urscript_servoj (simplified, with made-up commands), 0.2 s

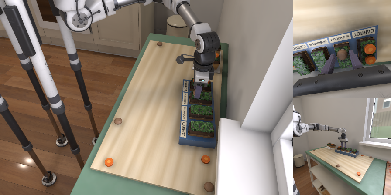R joints -31 98 98 102 84 81 117, 723 -168 900, 0 0 -100, 11 99 0, 42. Torso joints 653. Base. Camera 547 -846 1545, -3 70 -71, 100 4 0
servoj([-0.5423, 1.7048, 1.7066, 1.7717, 1.4674, 1.4061, 2.0387])
rq_move(157)
set_torso([0.653])
set_base([0.000, 0.000, 0.0000])

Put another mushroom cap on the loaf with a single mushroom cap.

servoj([-0.5532, 1.7431, 1.6628, 1.8190, 1.4283, 1.4340, 2.0110])
rq_move(150)
set_base([0.000, 0.000, -0.0001])
